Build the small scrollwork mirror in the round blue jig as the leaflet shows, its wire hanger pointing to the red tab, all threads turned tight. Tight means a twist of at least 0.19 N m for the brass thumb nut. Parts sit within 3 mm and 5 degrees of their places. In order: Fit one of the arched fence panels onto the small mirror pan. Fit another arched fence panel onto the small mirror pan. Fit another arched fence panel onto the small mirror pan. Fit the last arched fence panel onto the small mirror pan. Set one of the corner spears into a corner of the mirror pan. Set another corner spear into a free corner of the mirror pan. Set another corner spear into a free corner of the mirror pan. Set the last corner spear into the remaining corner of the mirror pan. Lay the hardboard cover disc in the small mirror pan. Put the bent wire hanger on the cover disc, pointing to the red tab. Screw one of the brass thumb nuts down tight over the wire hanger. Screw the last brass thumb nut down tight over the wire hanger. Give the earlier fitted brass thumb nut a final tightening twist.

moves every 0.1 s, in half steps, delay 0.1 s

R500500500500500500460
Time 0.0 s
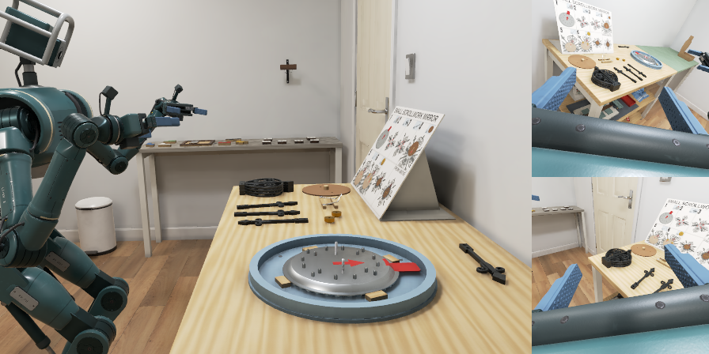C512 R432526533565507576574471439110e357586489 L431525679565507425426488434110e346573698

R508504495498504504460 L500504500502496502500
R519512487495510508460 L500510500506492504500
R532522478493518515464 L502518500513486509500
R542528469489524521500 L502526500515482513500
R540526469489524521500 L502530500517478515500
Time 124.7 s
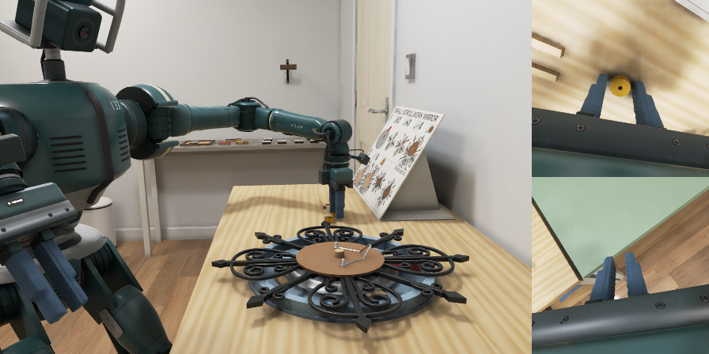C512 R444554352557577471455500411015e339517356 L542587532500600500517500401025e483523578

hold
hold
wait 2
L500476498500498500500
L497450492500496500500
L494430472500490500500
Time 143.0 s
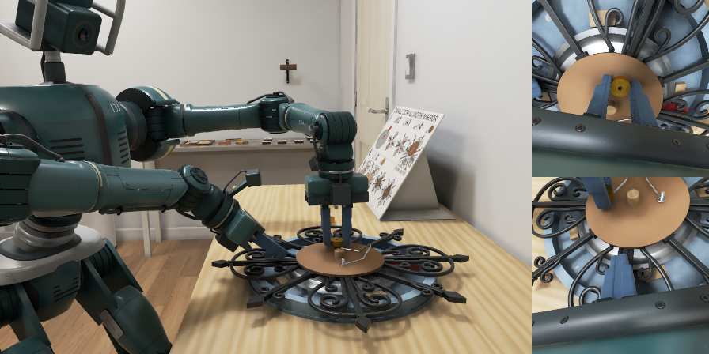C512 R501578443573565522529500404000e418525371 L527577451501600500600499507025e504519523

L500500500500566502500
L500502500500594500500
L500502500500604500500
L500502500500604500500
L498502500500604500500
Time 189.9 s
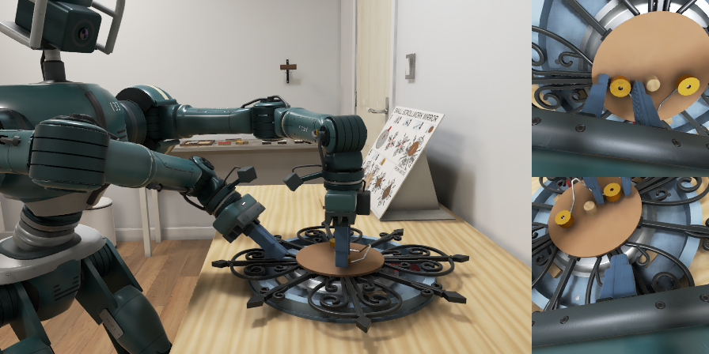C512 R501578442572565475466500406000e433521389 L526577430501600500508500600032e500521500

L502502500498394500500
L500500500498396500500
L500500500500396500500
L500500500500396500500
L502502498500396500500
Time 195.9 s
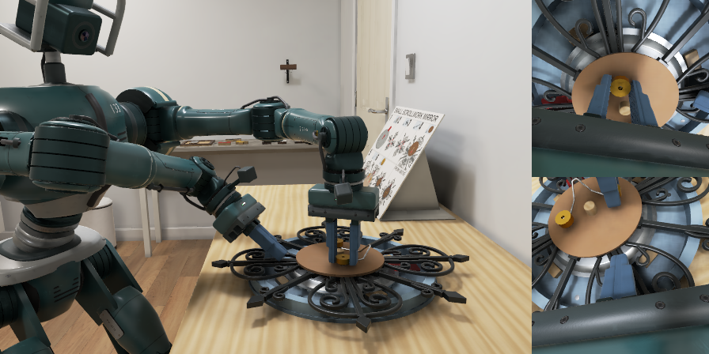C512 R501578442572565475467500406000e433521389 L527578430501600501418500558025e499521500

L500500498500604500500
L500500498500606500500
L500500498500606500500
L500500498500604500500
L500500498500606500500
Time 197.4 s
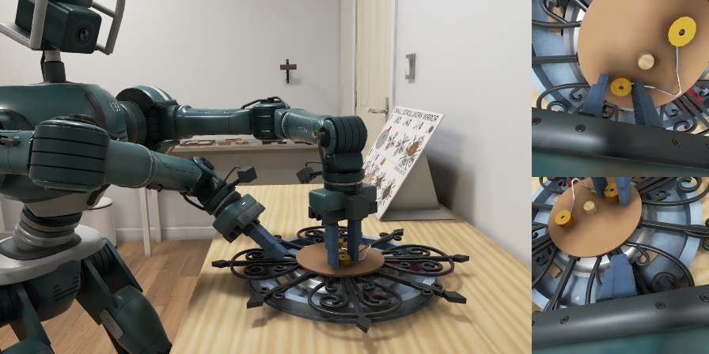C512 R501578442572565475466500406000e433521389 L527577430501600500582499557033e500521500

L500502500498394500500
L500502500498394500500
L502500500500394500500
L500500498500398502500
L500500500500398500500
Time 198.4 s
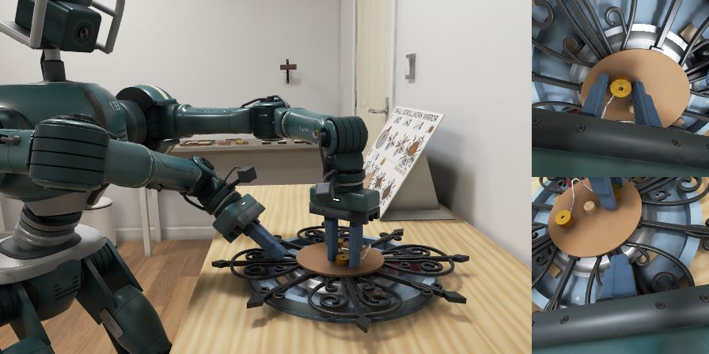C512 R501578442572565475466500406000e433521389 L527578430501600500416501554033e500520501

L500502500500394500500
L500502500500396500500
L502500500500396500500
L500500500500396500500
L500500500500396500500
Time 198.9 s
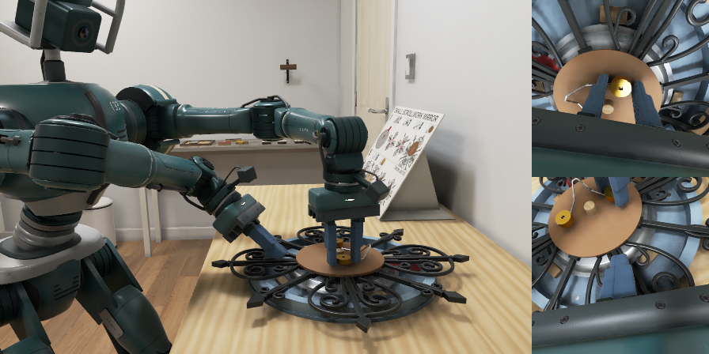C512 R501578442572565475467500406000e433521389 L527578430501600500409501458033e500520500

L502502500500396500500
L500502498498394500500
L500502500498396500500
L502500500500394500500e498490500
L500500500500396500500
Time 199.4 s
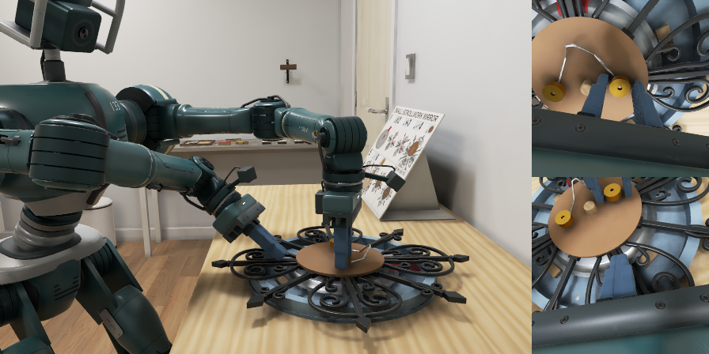C512 R501578442572565475467500406000e433521389 L527578430501600500484500401033e500520501

L500500498500394500500
L502502500500394502500
L502502500500396502500
L500500500500396500500
L500500500500396500500
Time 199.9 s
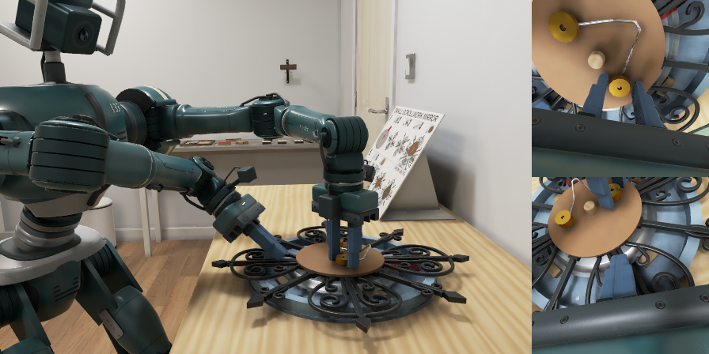C512 R501578442572565475467500406000e433521389 L527578430500600500574500432033e499519500

L502500500500394500500
L502502500500394500500
L500500500500420500500
L500500500500462500500
hold
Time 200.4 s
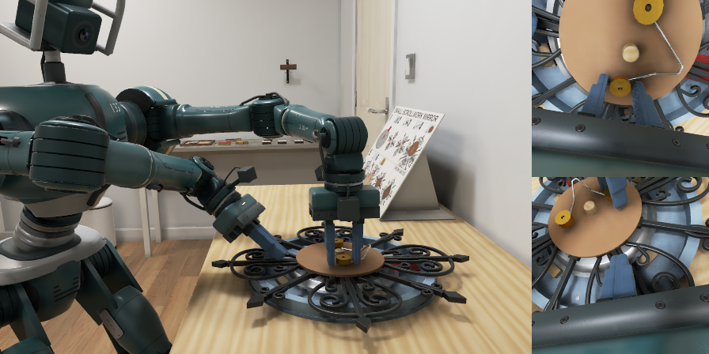C512 R501578442572565475466500406000e433521389 L527578430501600500599499511033e499519500

hold
L500502500500500500467
hold
hold
hold
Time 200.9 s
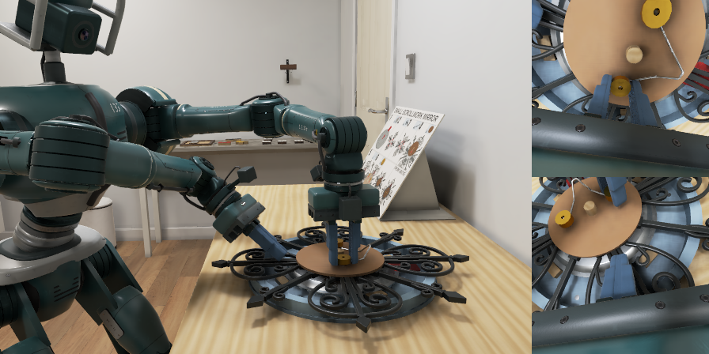C512 R501578442572565475466500406000e433521389 L527578430501600500599499512024e499519500

L502500500500508500500
L502500500500544500500
L502500500500582500500
L502500500500600500500
L502500500500606500500
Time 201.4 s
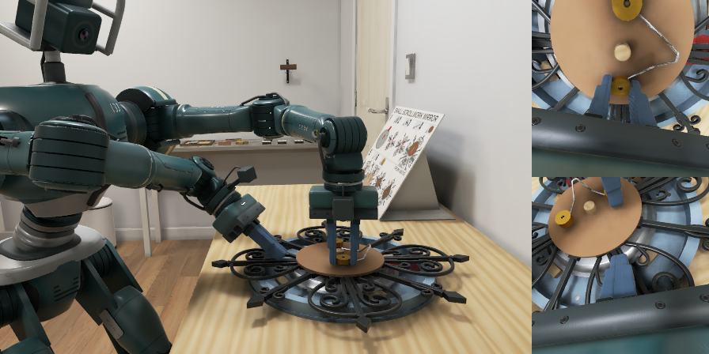C512 R501578442572565475466500406000e433521389 L527578430501600500593499462023e499519501

L502500500500606500500
L502500500500604500500
L502500500502606500500
L502500500502604500500
L502500500500604500500
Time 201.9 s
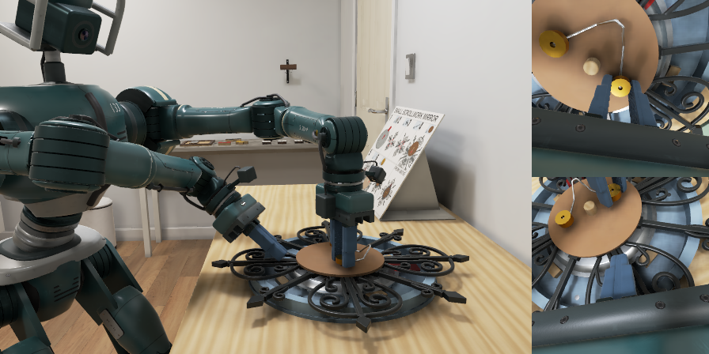C512 R501578442572565475466500406000e433521389 L527578430501600500519500402023e499520501

L502500500500604500500
L502500500500604500500
L502500498500606500500
L502500498500606500500
L502500498500606500500
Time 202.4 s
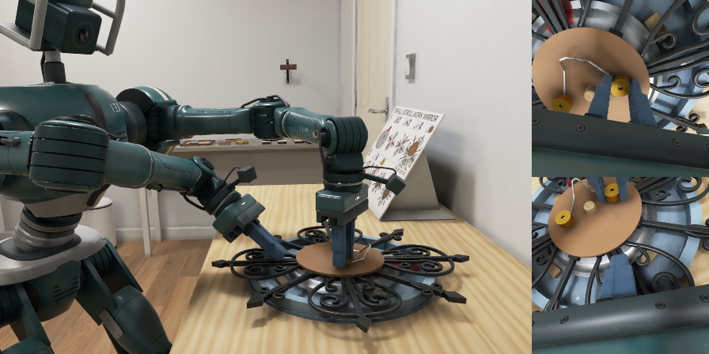C512 R501578442572565475467500406000e433521389 L527578430500600500429500430023e499520500

L502500498500606500500
L502500498500606498500
L502500498500606498500
L502500500500606500500
L502500500500606500500
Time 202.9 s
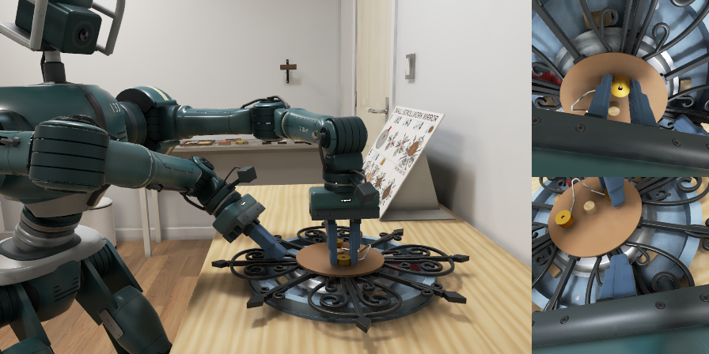C512 R501578442572565475466500406000e433521389 L527578430501600500402501521023e500521500

L502500500500606500500
L502500500500608500500
L502500500500608500500
L502502498500606500500
L500502498500606500500
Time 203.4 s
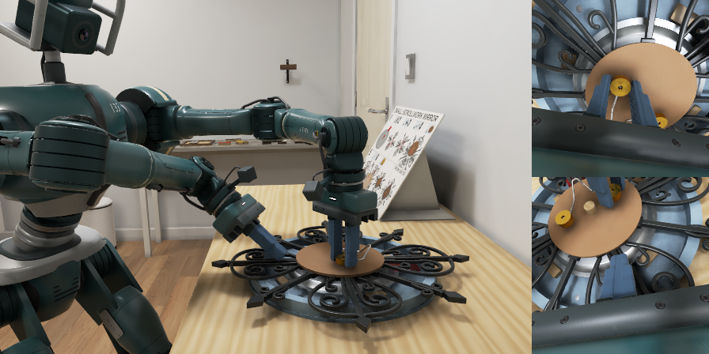C512 R501578442572565475467500406000e433521389 L527578430500600500464500593025e500521501

L500502498500606500500
L500502500500604500500
L500502500500606500500
L500502500500606500500
L502502500500606500500
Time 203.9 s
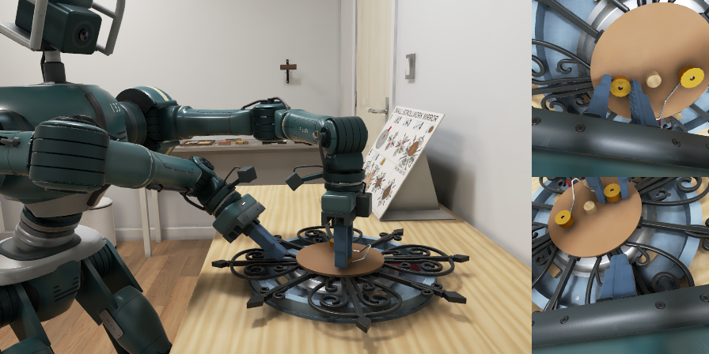C512 R501578442572565475466500406000e433521389 L527578430500600500558500581024e500522501

L502502500502598500510
L500502500502562500500
L500500500500522500500
hold
hold
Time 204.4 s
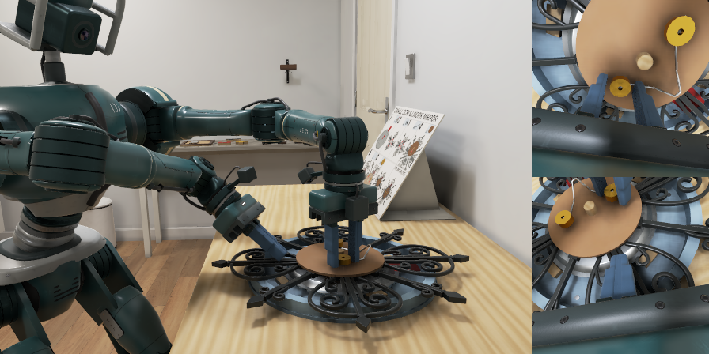C512 R501578442572565475466500406000e433521389 L527578430500600500589500546034e500522501

hold
R498486500 L500482500
R496462496e496472494 L500464502500498500500
R484444471500500502500e480456473 L501462516500488500500
R466446444500502504500 L500474532500478500497e509478537
R455460427502504504500 L501488542500472500500e511484547
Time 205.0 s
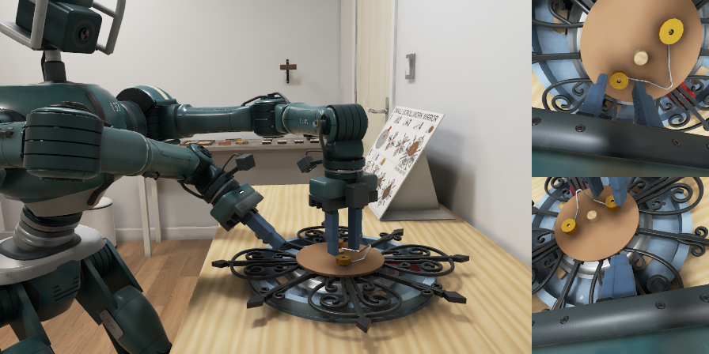C512 R498570437570566474466499406000e428514383 L527571433501600500586500551034e501518505

R448474415502504504500 L501494544500468500500e511496547
R443484410500504504500 L501500544500466500500e509500547
R443488410500504506500 L501502544500468500500e509500541
R443488410502504506500 L501504546500468502500
R445486410502504504500 L501504542500472502500
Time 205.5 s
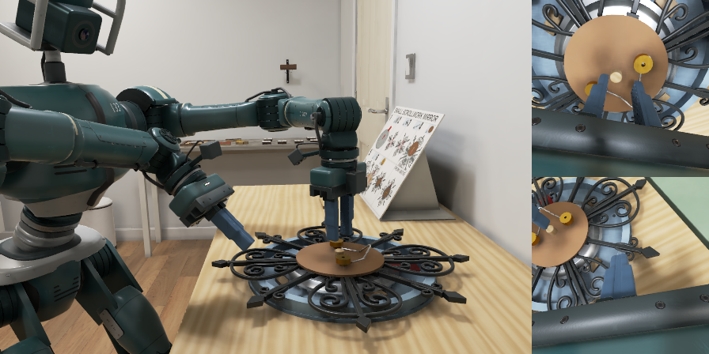C512 R483563414567570473463500407000e407509364 L527570445501600500567499574031e503517518

R451488407502504504500 L500504532500478500500
R459488405500504506500 L500500522500484500500
R461486401500504506500e395494467 L501500512
R459486403502504504500
R455486405502504504500
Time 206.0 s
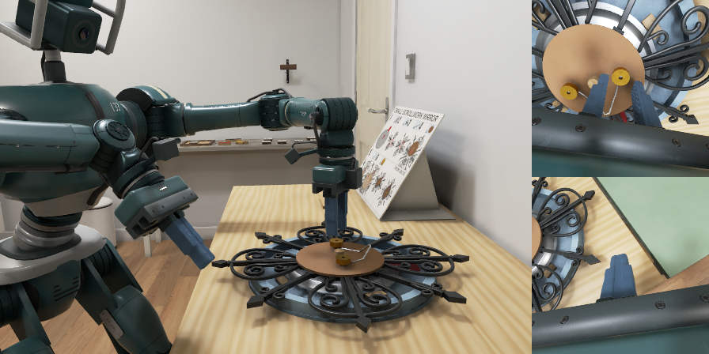C512 R471559389563573473460500408000e378509353 L527571451501600500554500584031e504517523

R449488409500504504500 L500500500502498500500
R440488412500504504500
R434488416502504504500 L500500500500500500500
R432486423502504504500
R431486429500504504500
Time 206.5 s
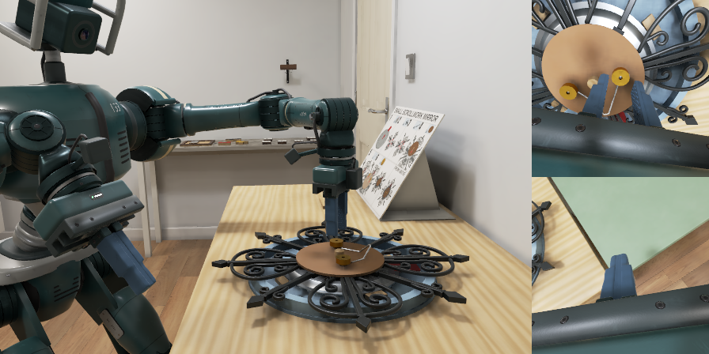C512 R455556365560575472457500410000e349515353 L527571451501600500554500584031e504517523

R444490442500502504500
R463494455502502504500
R482498473
R495500492
hold
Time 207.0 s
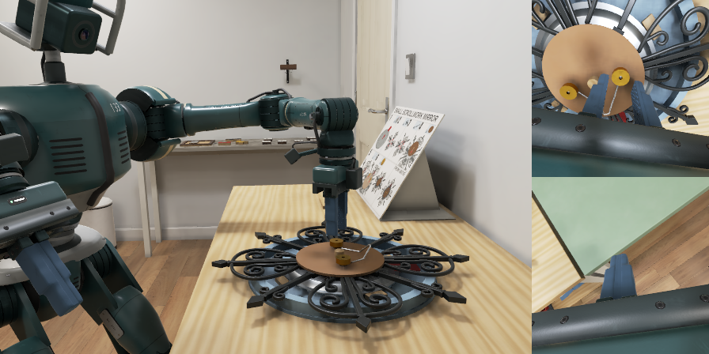C512 R444554353558577472456501410000e338518356 L527571451501600500554500584031e504517523

hold
hold
L500516500
L500530500
L500534500
L500526500
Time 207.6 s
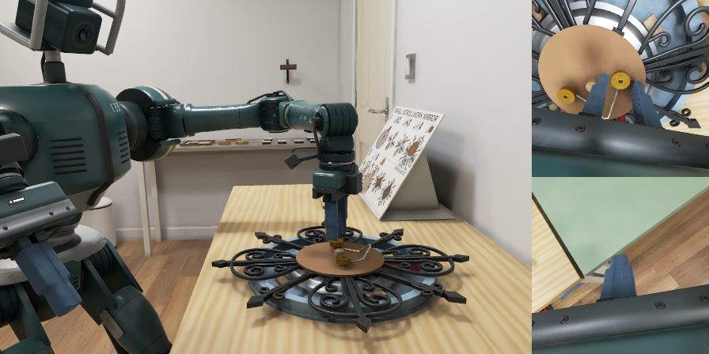C512 R444554353557577472456500410000e339518356 L527575451501600500554500584031e504520523

L500516500
hold
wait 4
L500498500
hold
hold
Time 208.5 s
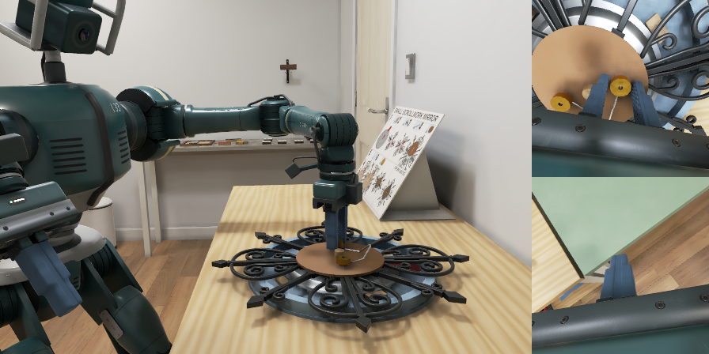C512 R444554353557577472456500410000e339518356 L527577451501600500554500584031e504520523

hold
hold
R502500504 L500500500500492500500
R514502521498496498500 L500500500500454500500
R527506540498490498500e524488492 L500500500500416500500
R546512559500484498500e543478487 L500500500500398500500
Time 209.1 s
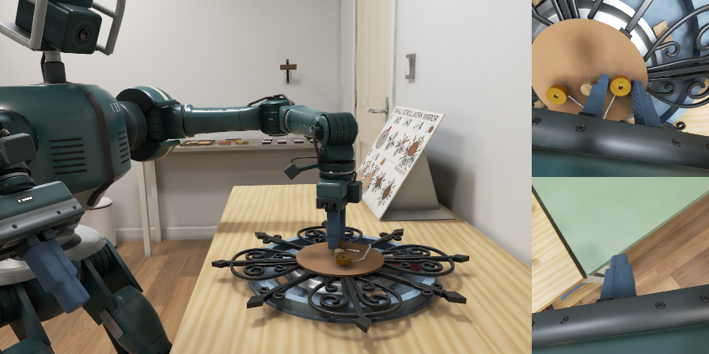C512 R447555357559576473459500409000e341517355 L527577451501600500524500597031e504520523

R563512574500478496500 L500500500500392500500
R568514581498478496500 L500500500498392500500
R566514584498478496500 L500502500498394500500
R563512590500478494500 L500500500500392500500e500490498
R557512592500478494500 L500500500500392500500
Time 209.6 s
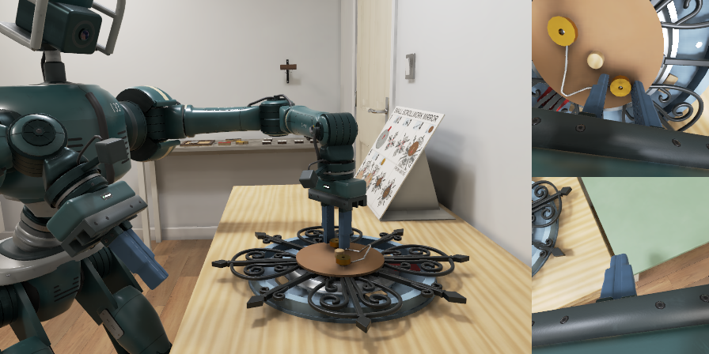C512 R464558379566574485478500403000e362512352 L527578451501600500430500571031e504520523

R549514595500478494500e578490502 L500498500500392500500
R545514597500478496500e579492506 L500502502500390500500
R539512599500478496500e581498512 L500500500500392500500
R537514600500478494500e581506516 L500500500498402500500
R543514599502478494500e584506522 L500500500498438500500
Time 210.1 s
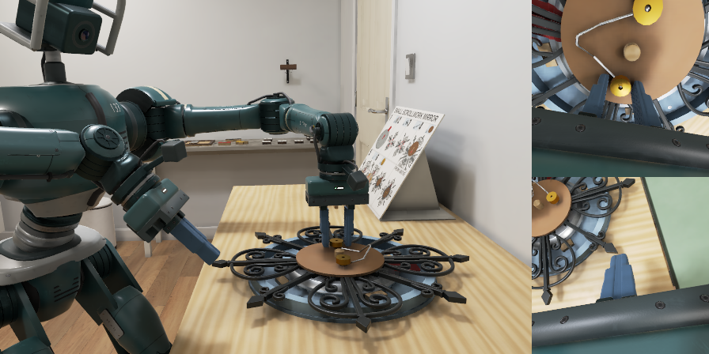C512 R477562406571571499499499400000e385511354 L527577451501600500402501479031e504519523

R549514593502478496500e582508526 L500500500500478500500
R553514592500476496500e582512532
R553514594502476494500e581510540
R551516593502478494500
R550518585502480496500
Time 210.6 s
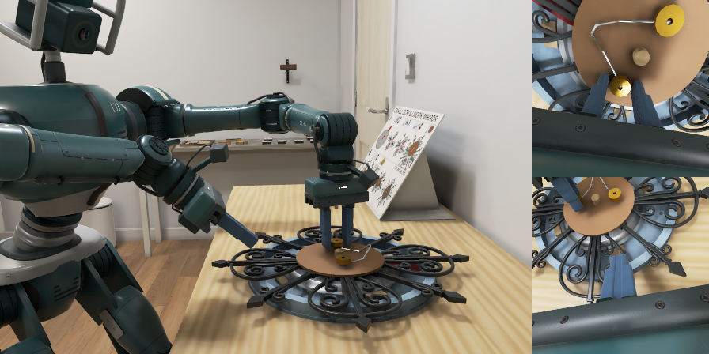C512 R491566432572567514520500402000e408514364 L527578451501600500405501470031e504519523

R539522565502484496500
R523524542500490496500
R509514519500494498500
hold
hold
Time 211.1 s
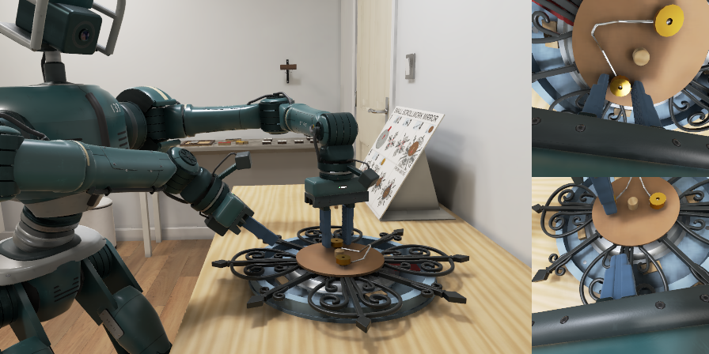C512 R497570442572566521528500404000e416519369 L527577451501600500405501470031e504519523

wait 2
R502502500
R508510501e506502506
R514520503e511506509
R516526505
R512524505
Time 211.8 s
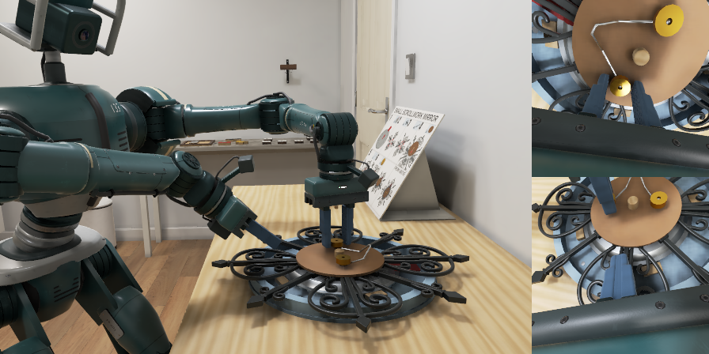C512 R499574443572566521528500404000e418521371 L527578451501600500405501470031e504519523

R508520501
R504518502
R502514500
R502508500
R500508500
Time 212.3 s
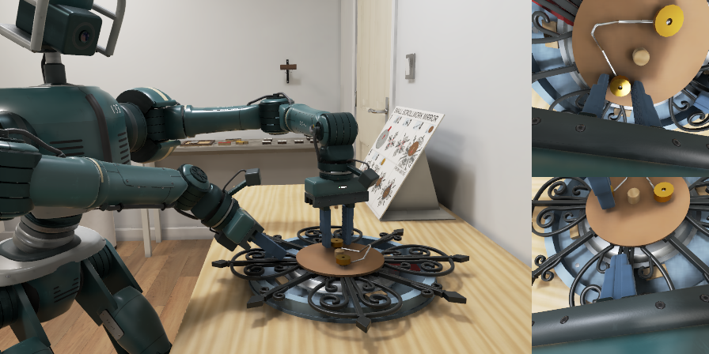C512 R500578443572566521528500404000e419524372 L527577451501600500405501470031e504519523

R500510500
R500512500
L500502500500500500468
hold
hold
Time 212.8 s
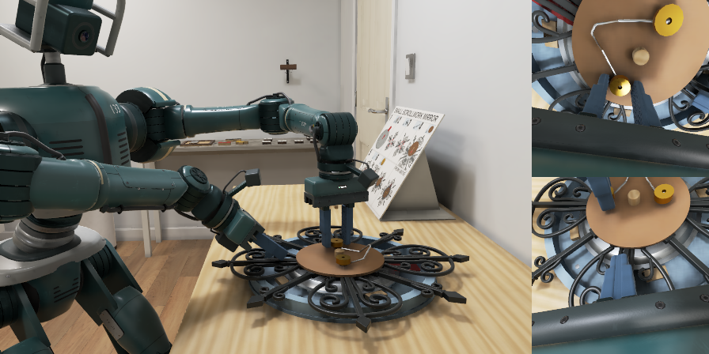C512 R501578443573565522529500404000e419524372 L527577451501600500405501470026e504519523

hold
L500500500500508500500
L500500500500546500500
L500500500500586500500
L500500498500604500500
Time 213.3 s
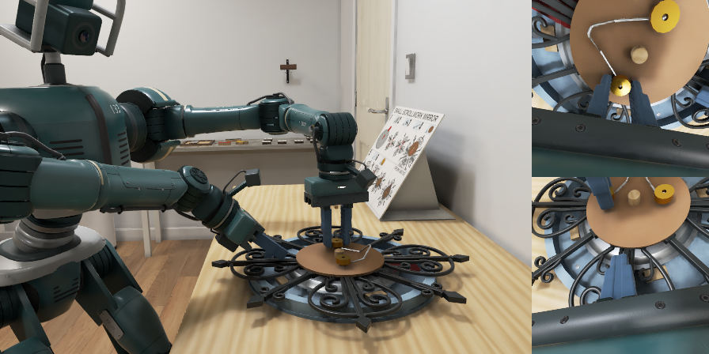C512 R501578443573565522529500404000e419524372 L527577451501600500400501493025e504520523

L500502498502608500500
L500502500502610500500
L500502500500610502500e500496500
L502500500500610502500
L502500500500610500500
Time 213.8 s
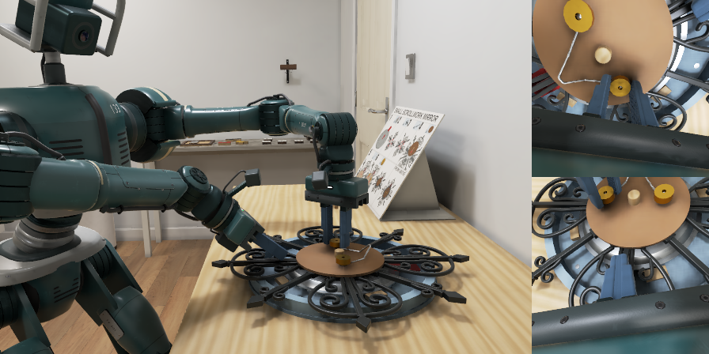C512 R501578443573565522528500404000e419524372 L527577451500600500441500580025e504520523

L502500500500610498500
L500502500500610500500
L500502500502610500500
L502500500500602500509
L502500500500564500500
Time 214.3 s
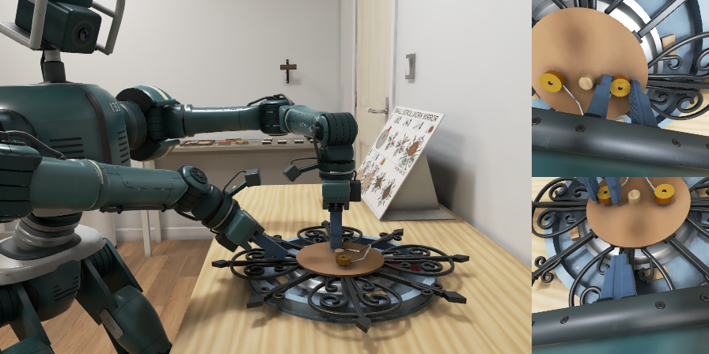C512 R501578443573565522529500404000e419524372 L527577451501600500537500593025e504521523

L502502500500522500500
hold
L500500500500500500500
L500500500
hold
hold
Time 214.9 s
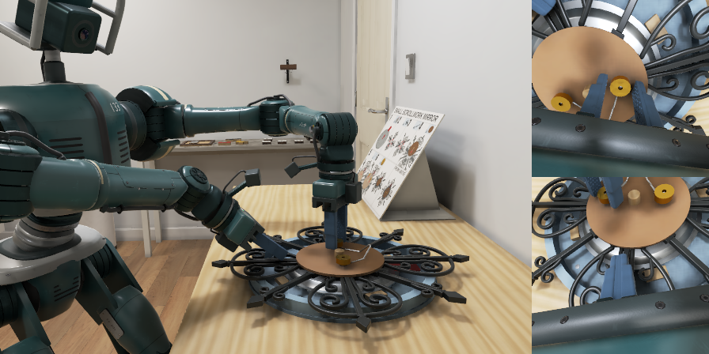C512 R501578443573565522528500404000e419524372 L527577451501600500554500584034e504521523

hold
hold
L502502500
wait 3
R498486498500502504540 L500482498500500500526
R494458498500502504540 L498462500500500498500
R474430498500500500540e485446489 L489448509493500490500
R445424494498500500540 L477446518487500483500
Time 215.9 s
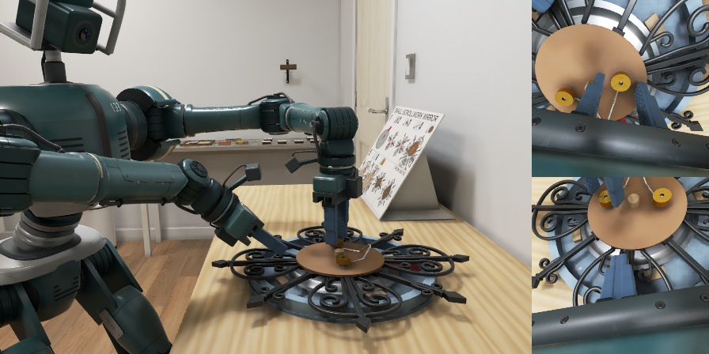C512 R500572443572566521528500404000e417518370 L527572451502600499554500584050e504517526

R425428491498500500540 L470450522482500477500
R415438492500500500540 L468458522482500473500
R427456493500500500540e454466473 L468462522482500473500
R446470496500500502537 L468462524480500475500e485484565
R472484498 L470462524480500477500e484488557
